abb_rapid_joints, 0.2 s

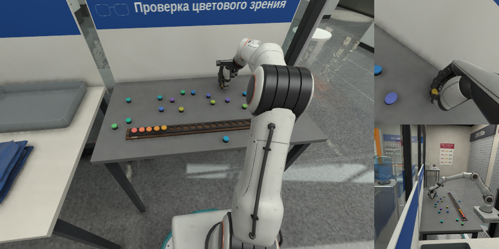R joints 16 31 77 7 41 -38, 799 -153 28, 4 0 -100, 100 0 4, 15, tips 21 47 176, 34 83 178, 9 84 178, -14 58 84, -30 58 76. Torso joints 318. Base. Camera 21 147 564, 67 -8 -74, -11 -99 0
MoveAbsJ [16.4,31.0,76.6,7.2,41.2,-38.0], vmax, fine, tool0;
g_MoveTo 14.8;
Set_thumb [21.3,47.4,176.4];
Set_index [34.1,82.7,177.9];
Set_middle [8.8,84.2,178.0];
Set_ring [-13.7,57.6,84.0];
Set_little [-30.5,57.9,75.7];
Set_torso [318.4];
Set_base [0.0,0.0,0.0];

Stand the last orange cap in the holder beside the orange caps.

MoveAbsJ [15.9,28.9,76.7,5.4,43.3,-36.9], vmax, fine, tool0;
g_MoveTo 0.4;
Set_thumb [22.2,56.9,174.1];
Set_index [33.0,77.6,176.4];
Set_middle [8.6,79.5,176.2];
Set_ring [-13.7,58.5,80.7];
Set_little [-30.5,58.9,73.2];
Set_base [-0.2,0.0,0.0];
